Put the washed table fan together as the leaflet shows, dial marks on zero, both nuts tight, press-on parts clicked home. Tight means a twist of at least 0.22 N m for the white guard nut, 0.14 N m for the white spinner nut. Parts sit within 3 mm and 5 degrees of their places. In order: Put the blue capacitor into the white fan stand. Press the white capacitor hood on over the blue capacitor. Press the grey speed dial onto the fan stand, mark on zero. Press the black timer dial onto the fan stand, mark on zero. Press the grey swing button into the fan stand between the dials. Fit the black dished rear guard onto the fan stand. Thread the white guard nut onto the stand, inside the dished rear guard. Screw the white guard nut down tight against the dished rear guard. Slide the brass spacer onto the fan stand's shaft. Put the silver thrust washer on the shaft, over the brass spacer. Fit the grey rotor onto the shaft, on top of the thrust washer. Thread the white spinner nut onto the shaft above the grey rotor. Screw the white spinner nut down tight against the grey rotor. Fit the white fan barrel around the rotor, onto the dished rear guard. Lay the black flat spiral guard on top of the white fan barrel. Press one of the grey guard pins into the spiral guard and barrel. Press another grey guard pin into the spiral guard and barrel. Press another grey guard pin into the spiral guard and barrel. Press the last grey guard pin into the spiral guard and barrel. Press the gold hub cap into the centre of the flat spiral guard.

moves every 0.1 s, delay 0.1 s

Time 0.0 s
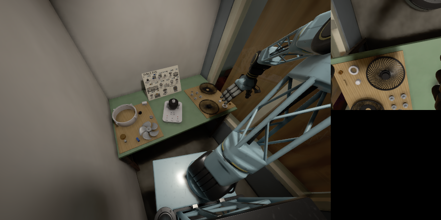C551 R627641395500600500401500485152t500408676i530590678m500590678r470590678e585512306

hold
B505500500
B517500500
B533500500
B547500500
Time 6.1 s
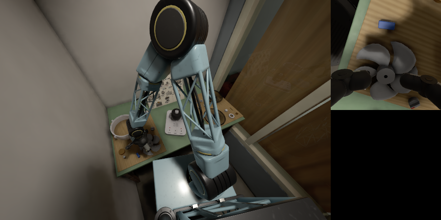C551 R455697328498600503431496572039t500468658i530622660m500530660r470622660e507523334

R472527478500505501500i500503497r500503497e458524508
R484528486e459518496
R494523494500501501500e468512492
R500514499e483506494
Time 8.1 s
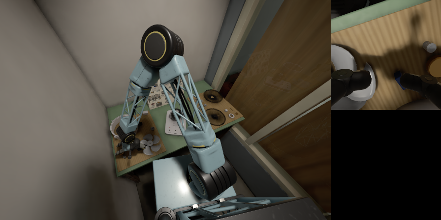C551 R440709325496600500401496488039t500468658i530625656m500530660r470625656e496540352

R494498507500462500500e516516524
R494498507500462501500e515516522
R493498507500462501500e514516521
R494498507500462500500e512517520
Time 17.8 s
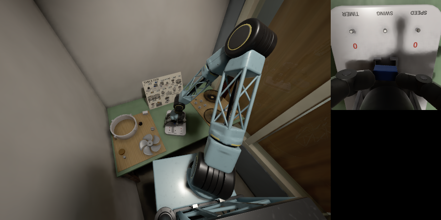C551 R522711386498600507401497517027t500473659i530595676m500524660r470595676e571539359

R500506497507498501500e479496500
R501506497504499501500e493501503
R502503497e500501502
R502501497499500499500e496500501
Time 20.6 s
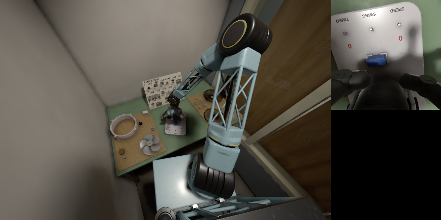C551 R515704389503600497408504539042t500466658i530607670m500530660r470607670e564536358

R455497523501547501500i500512491r500512491e463502509
R455497522502547501500t500499501i500507494r500507494e459501506
R455497522502547501500i500504497r500504497e457501503
R455497522502547500500i500503498e456502501
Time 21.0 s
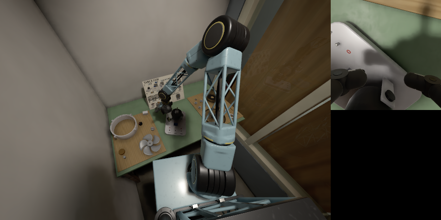C551 R497703398500600497453503588052t500461661i530623659m500536663r470623658e549537361

R455497522502547500500r500502499
R455497522502547500500
R455497523502547500500
R455496523502547499500
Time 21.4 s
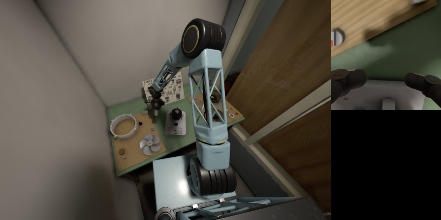C551 R478701408499600499519501598052t500461661i530625657m500536663r470625657e530538361

R455497522502547499500r500501499
R455497522502547499500e452511495
R455499522502546498500e453515496
R458505521501543498500
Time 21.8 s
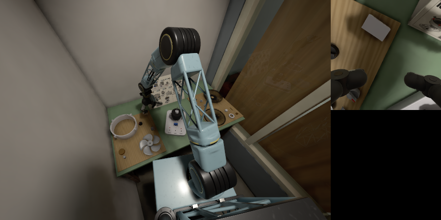C551 R460700417501600500577499564052t500461661i530625657m500536663r470623658e510542360

R463514518501538499500
R478521512501524499500
R492523505
R500516500501501500500
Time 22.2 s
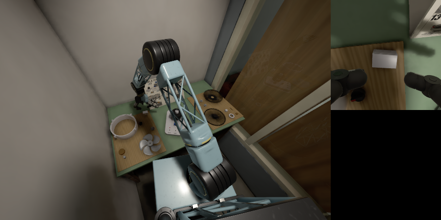C551 R448706424504600500597497524052t500461661i530625657m500536663r470623658e494551360

hold
R500500500
hold
hold
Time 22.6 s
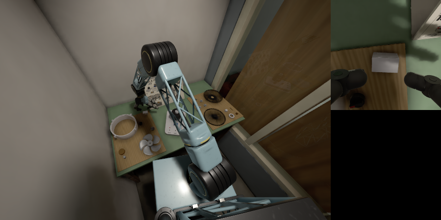C551 R447709424503600501597497524052t500461661i530625657m500536663r470623658e492554361

hold
R501509498
R502519497500501500500
R502523498
R501519500
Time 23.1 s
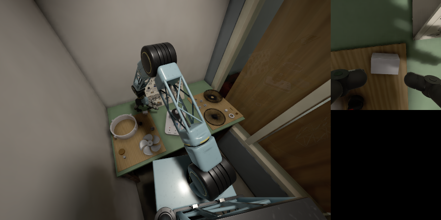C551 R448713423503600500597497524052t500461661i530625657m500536663r470623658e491556362

R500515500
R500512500
R500507500
hold
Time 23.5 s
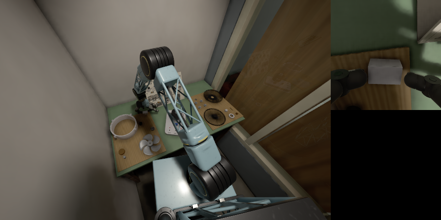C551 R448720423503600500597497523052t500461661i530625657m500536663r470623658e489560365

hold
Rt500504497m500496498
Rt500507497m500493498
R500500499t500510497m500490498
Rt500510499m500490499
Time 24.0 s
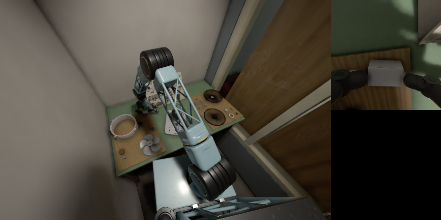C551 R448720423503600501597497523046t500464659i530625657m500534661r470623658e489560365

Rt500500501i500499501m500497499r500500499
Rt500498501i500497503m500497498r500498501
Ri500496504r500498502
Rt500505497i500496504m500492497r500499500
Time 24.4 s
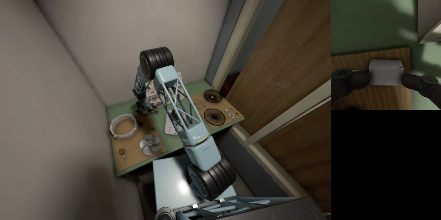C551 R448720423503600501597497523042t500466659i530624658m500531661r470620661e489560365

R500501500m500493498
Ri500498502r500501499
Rm500492498
R500499500t500506498i500498501r500503497
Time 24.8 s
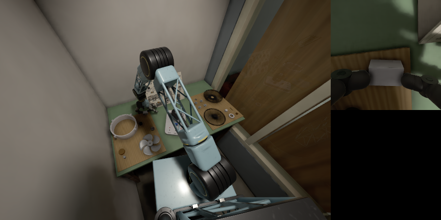C551 R448720423503600501597497523041t500466658i530620661m500531660r470615665e489560365

R500496500i500498502m500490497r500502498
R501486499500499501500
R503474499500497500500t500507498i500501500m500489496r500502498e513482494
R511465495500489500500t500508497m500488495r500502498
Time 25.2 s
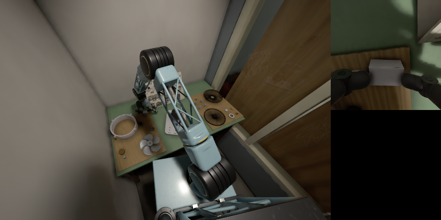C551 R448718423503600501597497524041t500467658i530615665m500531661r470613667e490558364

R524462489499475499500i500499501m500487495
R535467482498463498500t500509497i500496503m500486495r500503498
R542477479498457497500i500494504m500485494r500503498
R543486478499455497500t500510496i500496503
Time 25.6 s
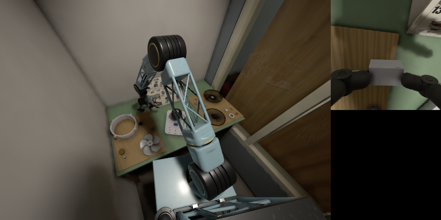C551 R456703419504600501585496553041t500467659i530615665m500531661r470609669e501546360

R543489478499454497500i500497502m500484493r500500499e539478494
R544489478499454497500i500496502m500483493r500499501
R544490478499455497500t500511495i500497502m500482492r500498501
R543490477500455497500i500496502r500493504
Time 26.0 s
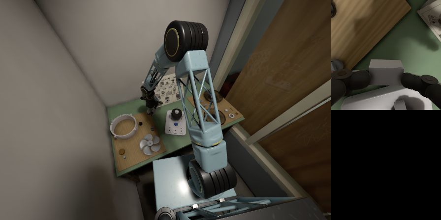C551 R474698410506600504534494594041t500467659i530609669m500531661r470611668e516536356

R543490477501454498500t500510496i500494503m500485494r500495503
R544489478501454498500t500507497i500497502m500489495r500496503e541481484
R545490478501455498500t500504499i500498501m500496499r500498501e542482483
R542491479501458498500t500503500i500501499m500499501r500500499e540484481
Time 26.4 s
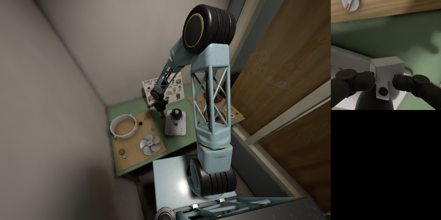C551 R492694400505599510469492595020t500474656i530603672m500518655r470606671e532527350

R534492482501465499500t500496502i500521485m500506504r500519485e534487483
R519496490501480499500t500499502m500505504e520494491
Ri500516489m500505503r500515489e507498498
Ri500506494r500506495
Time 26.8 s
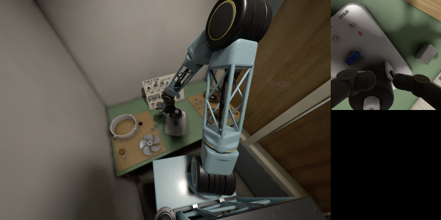C551 R505691394500599514428491569024t500474657i530618662m500521659r470618662e544522343

hold
R501499500i500502498
Ri500505496
Ri500505496
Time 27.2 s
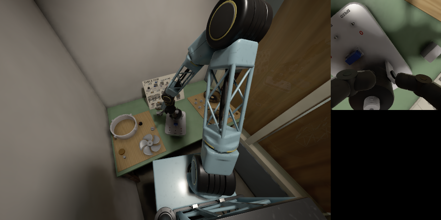C551 R505691393501599514428491569026t500474658i530620661m500523660r470624657e545522343

hold
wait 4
Rt500499502m500502502
Rt500492509m500513511
Rt500466520m500536519
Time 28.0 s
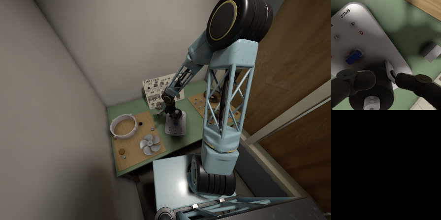C551 R505691393501599514428491569026t500474658i530623658m500523660r470624657e545522343

Rt500446518m500555517
Rt500443509m500549508
Rt500463501
Rm500517497
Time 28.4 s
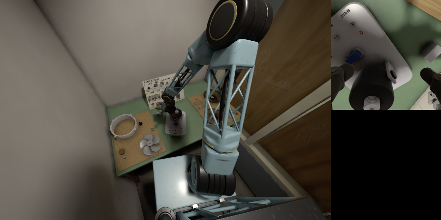C551 R505691393501599514428491569122t500429680i530623658m500574681r470624657e545522343

Rt500491497
hold
R500496500500499500500t500499499m500497500
R499487501500498500500t500504499m500492500
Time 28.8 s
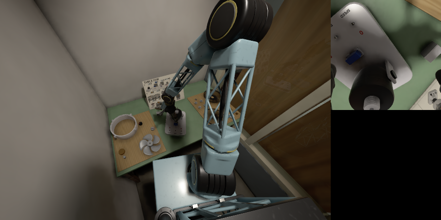C551 R505691393501599514428491569152t500409677i530623658m500590678r470624657e545522343

R497480504501496500500t500508500m500489500
R493479508501491500500t500510500m500489500
R489485512501486499500t500510500m500489500
R487494516501483499500t500509500m500489500
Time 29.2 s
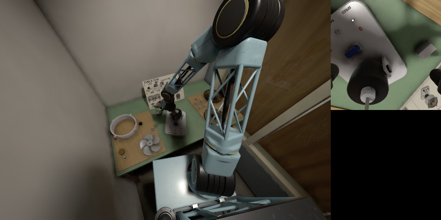C551 R504684395500599515424491564139t500416676i530623658m500579678r470624657e548519339

R487501517501482499500t500507499m500489499
R487507516502482499500t500506499m500489499
R486509516502481499500t500507499m500489500
R486510516502481499500t500508500m500489501
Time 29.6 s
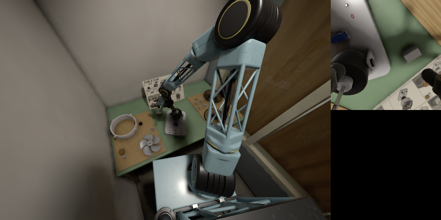C551 R499684402498599516410491543117t500425676i530623658m500565678r470624657e550522343

R486510517502482500500t500509500m500488501
R487510516502482500500t500509500m500488500e507516519
R487511516503482500500t500509500m500489500e508517520
R487513516503482500500t500509500m500495500e507518520
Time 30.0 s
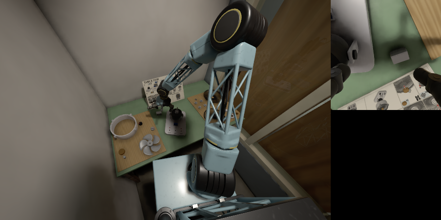C551 R493688408495598517402492517095t500434676i530623658m500552678r470624657e552529352

R487515516502482501500t500509500m500495500e505518520
R488517515502483501500t500510500m500496500e503520520
R490520513502486501500t500510500
R492523510502489500500t500510500
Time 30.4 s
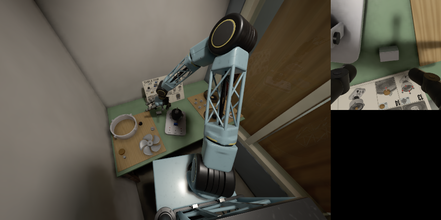C551 R487694415490598518401492491078t500444676i530623658m500545678r470624657e555537360

R494524507501492500500t500501500m500497500
R496524504501495500500t500504499i500499500m500490498r500497502
R498523503t500502500i500501499m500499500r500501500
R498518502501499501500t500501500i500502498m500501500
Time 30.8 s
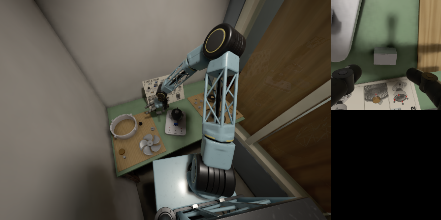C551 R485704418488598518403492478067t500450676i530623659m500541678r470624658e553545368

R498513501t500504500i500503497m500505500
R500506501i500505496m500503500
hold
hold
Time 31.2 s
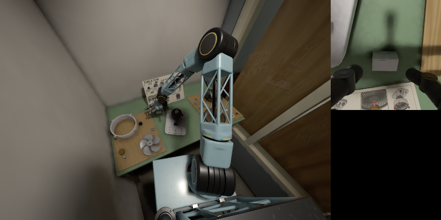C551 R484710419487597518403491477065t500453676i530621660m500542678r470625657e549548371

Ri500501499
hold
hold
R499512503e497510508
R498524505499501499500
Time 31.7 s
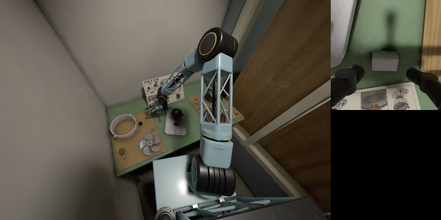C551 R484710419487597518403491477064t500455676i530625657m500542678r470625657e549547370

R498528506
R497522505
R498517503
R498514503
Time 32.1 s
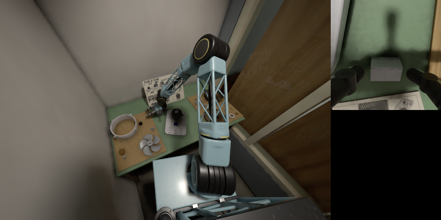C551 R483719421488598517403492478064t500455676i530625657m500542678r470625657e546555376

R499508502
hold
Rt500503500m500497500
Rt500507500m500493500
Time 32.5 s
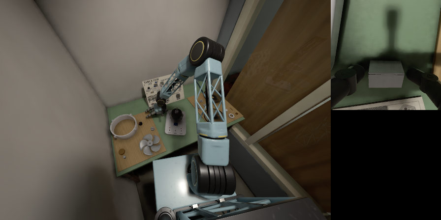C551 R483723422488598518403492478064t500455675i530625657m500542678r470625657e543557378

Rt500510500m500490500
Rt500511500m500488500
Rt500511500m500495500
Rt500506500m500495500
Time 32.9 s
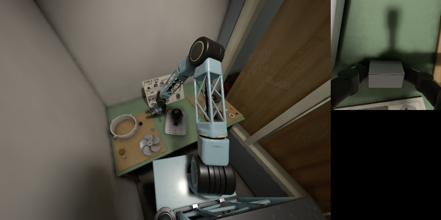C551 R483723422489598518403493478050t500461676i530625657m500534678r470625657e542557377

Rt500501500i500499501m500496499r500498502
Rt500501499i500494505m500493498r500493506
Rt500503499i500493506m500492498
Ri500493506m500493499r500492506
